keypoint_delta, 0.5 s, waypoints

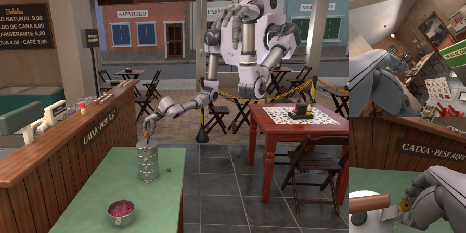R -177 576 1425, -16 96 -21, -79 1 61, 21, tips 15 28 124, 22 64 125, 5 64 125, -12 43 56, -28 40 51. L 165 13 837, -40 82 -40, 62 57 54, 96, tips 15 12 123, 26 -105 124, 5 -106 125, -16 -106 122, -40 -102 103. Base. Camera 1601, -1 31 95, 100 3 0

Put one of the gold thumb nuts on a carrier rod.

R468500506574500532554500449t499498500i500503500m500503500r500500500l500500500 L500500500500499500500499500 B500500500
